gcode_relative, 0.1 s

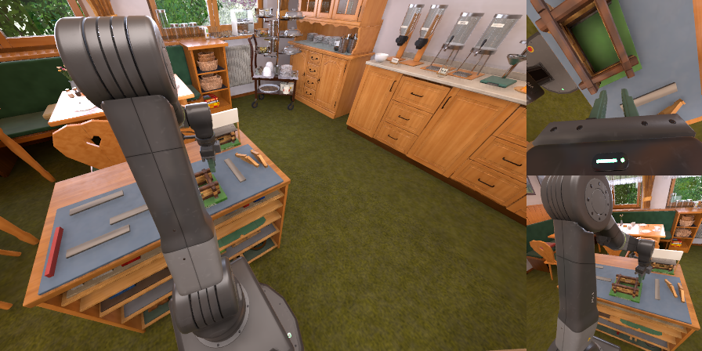R 494 -171 898, 0 1 -100, 93 -36 0, 26. Base. Camera -99 -44 1402, 61 -38 -70, -53 -85 0

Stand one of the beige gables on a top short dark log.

G91 G1 X9.0 Y-16.8 Z-2.3 A0.1 B0.1 C-4.1 S25.9
